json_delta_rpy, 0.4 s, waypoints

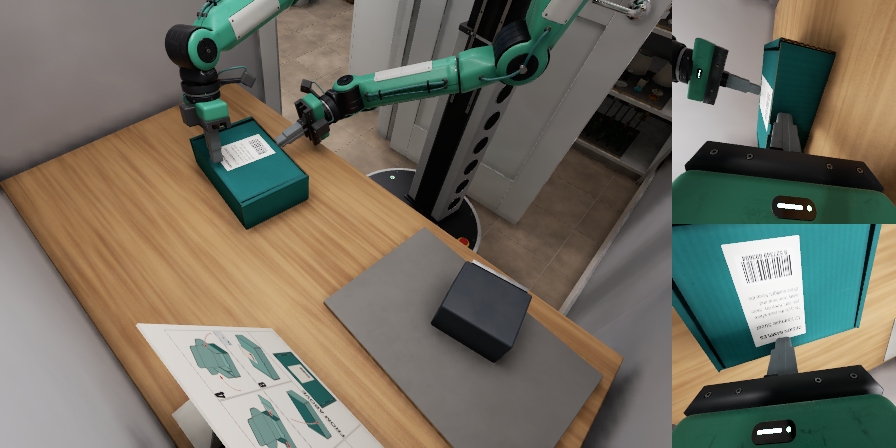R 693 -41 90, 10 27 -96, -4 96 26, 0. L 542 -44 58, 96 2 -27, -27 0 -96, 0. Base. Camera 869 575 642, -40 -47 -78, -81 58 6

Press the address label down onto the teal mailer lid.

{"right": {"position": {"x": -33.2, "y": -1.6, "z": -6.5}, "rotation": {"roll": -0.2, "pitch": 0.2, "yaw": 0.5}}, "left": {"position": {"x": -0.2, "y": 0.2, "z": 0.5}, "rotation": {"roll": 0.3, "pitch": 0.0, "yaw": -0.5}}, "base": {"forward": -0.3, "left": -0.1, "turn_left": 0.0}}
